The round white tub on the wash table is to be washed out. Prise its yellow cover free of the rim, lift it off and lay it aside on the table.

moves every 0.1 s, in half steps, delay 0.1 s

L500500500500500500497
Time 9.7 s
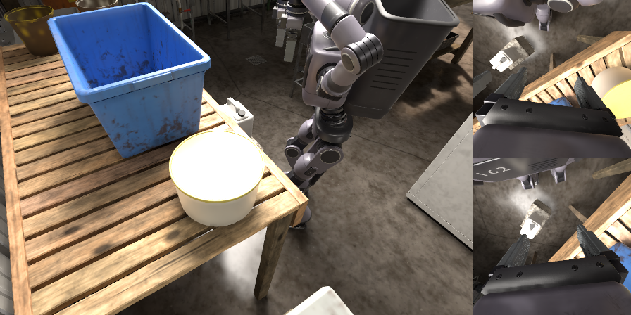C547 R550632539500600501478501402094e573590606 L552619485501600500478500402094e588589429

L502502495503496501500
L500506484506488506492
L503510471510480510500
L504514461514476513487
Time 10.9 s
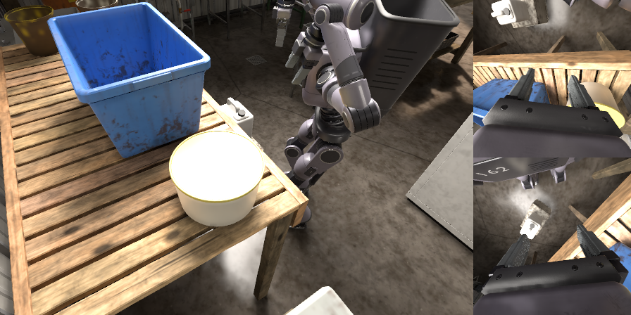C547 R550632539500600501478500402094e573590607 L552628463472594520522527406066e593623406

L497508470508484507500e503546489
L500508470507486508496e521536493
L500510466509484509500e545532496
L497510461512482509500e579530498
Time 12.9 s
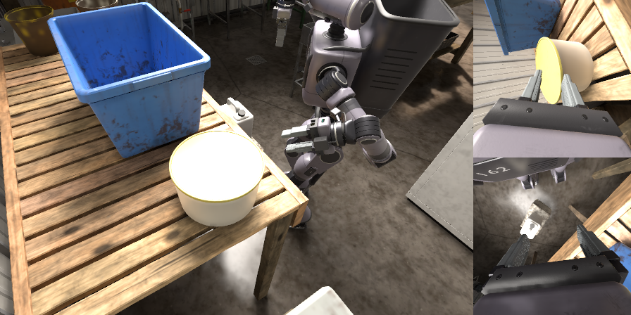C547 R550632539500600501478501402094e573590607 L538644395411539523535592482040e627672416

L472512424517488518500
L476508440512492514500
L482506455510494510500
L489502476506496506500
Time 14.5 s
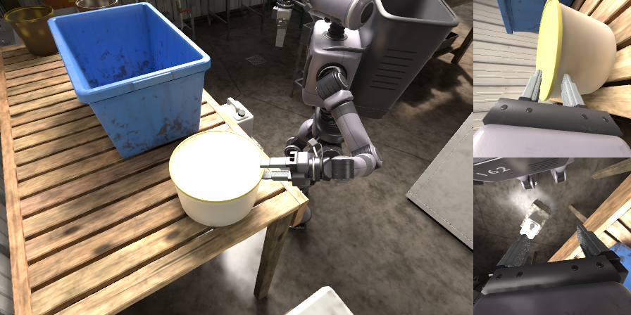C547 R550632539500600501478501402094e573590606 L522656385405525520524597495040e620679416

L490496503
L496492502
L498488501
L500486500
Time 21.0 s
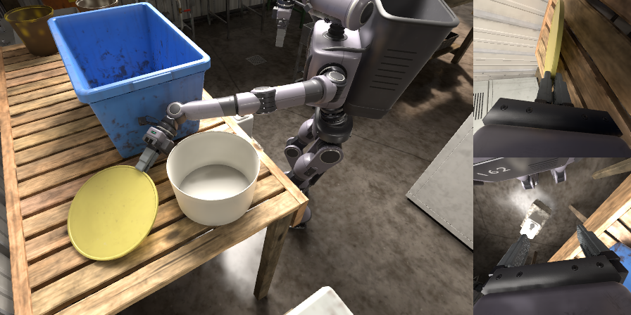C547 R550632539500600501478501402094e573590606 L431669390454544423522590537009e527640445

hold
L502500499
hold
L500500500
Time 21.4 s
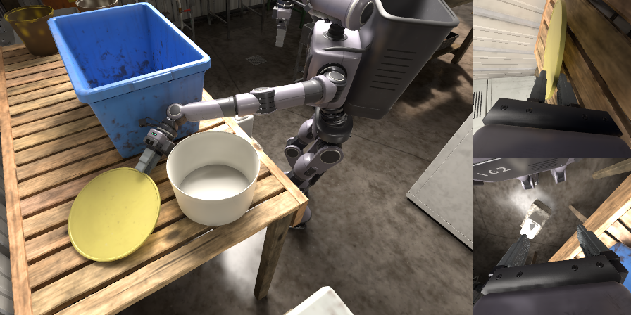C547 R550632539500600501478501402094e573590606 L431670390454544422522590538024e527641445

L500514500
L498532501
L501550502
L503560505
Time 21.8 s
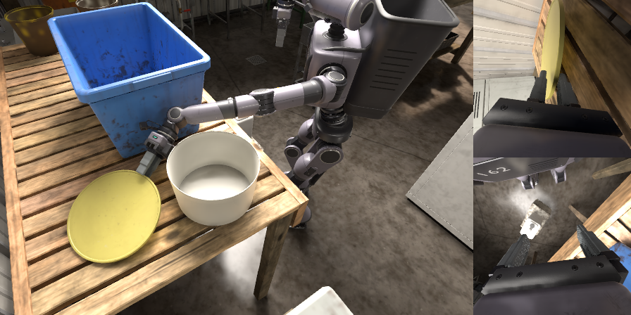C547 R550632539500600501478501402094e573590606 L431675391454544423522590538024e526643446

L505560504
L503554505
L502546504
L502534504
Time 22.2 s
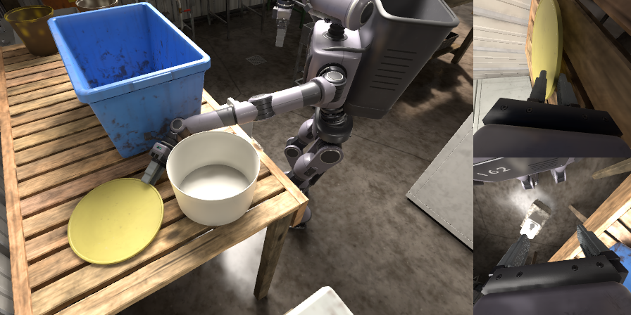C547 R550632539500600501478501402094e573590606 L431688392454544423523590538024e526649446

L502520504
hold
hold
L504504511
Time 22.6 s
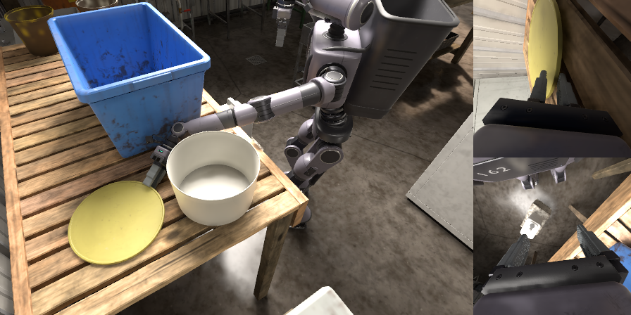C547 R550632539500600501478501402094e573590606 L432691392454543422522590537023e526651447

L510500522500500500503
L512488526
L510472518502500499511
L502446504
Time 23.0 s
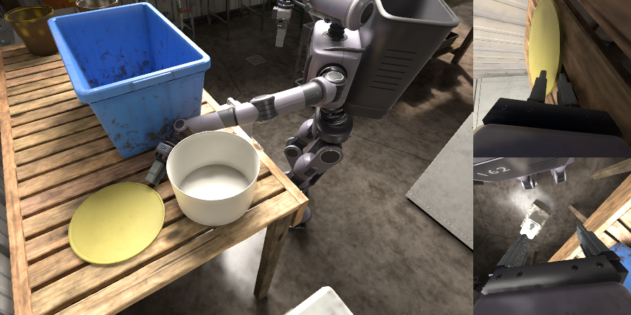C547 R550632539500600501478501402094e573590606 L434689396454543422522590537024e528647443

L495424496500500500514
L487410489501502502500
L481404481498504501514
L481400474496504502500
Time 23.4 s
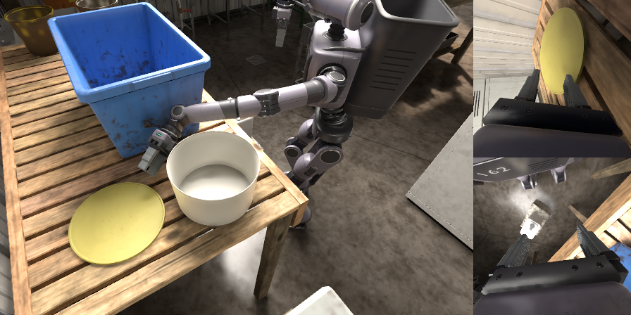C547 R550632539500600501478501402094e573590606 L432672394453543423522590537061e529640441

L487400473496504502513
L503400471496506502500
L519404469496506502512
L536406467497504504500
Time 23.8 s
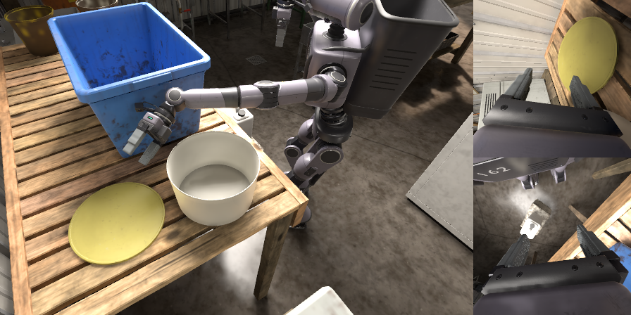C547 R550632539500600501478501402094e573590606 L431650388450540424522591534087e529634444

L546414471496504502507
L543428474496504502500
L535448481
L521472489
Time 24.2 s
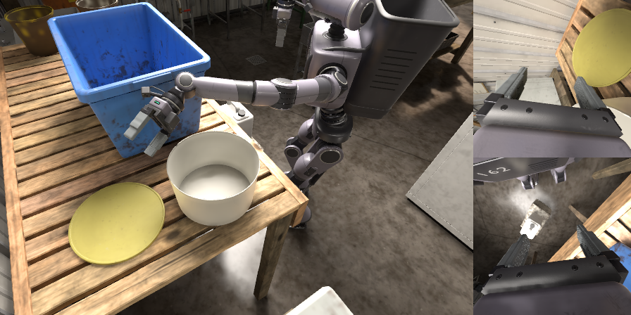C547 R551632539500600501478501402094e573590606 L440633382447538424522592531094e539625432

hold
hold
hold
hold
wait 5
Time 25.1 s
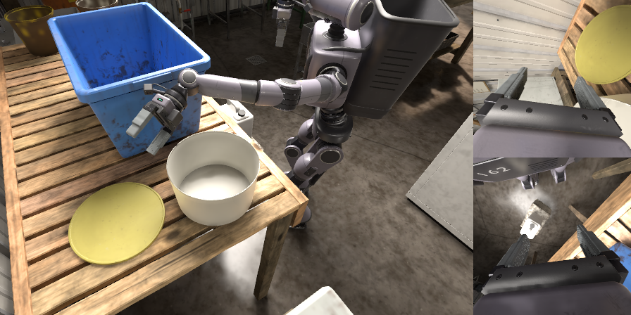C547 R550632539500600501478501402094e573590606 L442631381447538424522593531094e541623429

hold
hold
hold
hold
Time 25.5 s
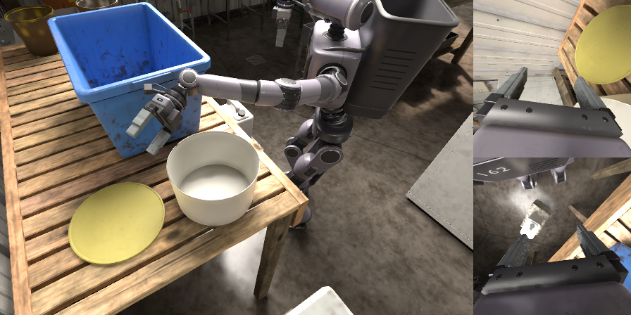C547 R550632539500600501478501402094e573590606 L442631381447538424522593531094e541623429

hold
hold
hold
hold
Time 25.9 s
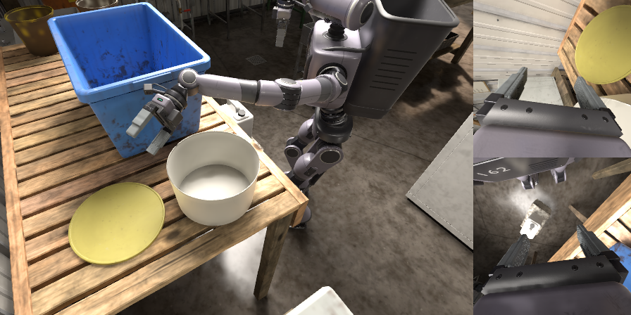C547 R550632539500600501478501402094e573590606 L442631381447538424522593531094e541623429

done
